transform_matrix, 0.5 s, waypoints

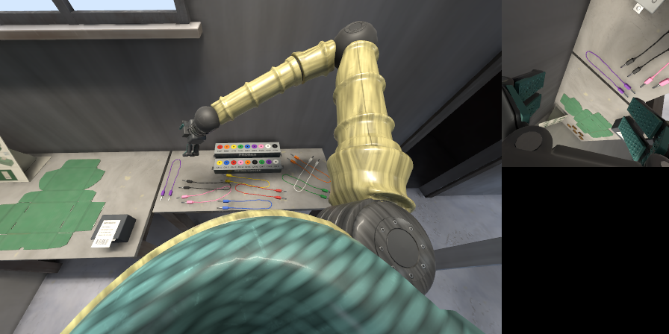R 710 -57 300, 54 38 -75, -84 29 -46, 112. Base. Head -30 54. Camera 113 -38 841, 50 -29 -81, -51 -86 0
matrix: -0.042 -0.838 0.544 0.710 -0.877 0.291 0.382 -0.057 -0.478 -0.461 -0.747 0.300; gripper: 0.112
base: 0.000 0.000 0.000
head: -0.532 0.950

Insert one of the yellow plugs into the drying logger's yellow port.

matrix: -0.285 -0.803 0.524 0.623 -0.633 0.568 0.526 -0.142 -0.720 -0.182 -0.670 0.208
head: -0.529 0.948
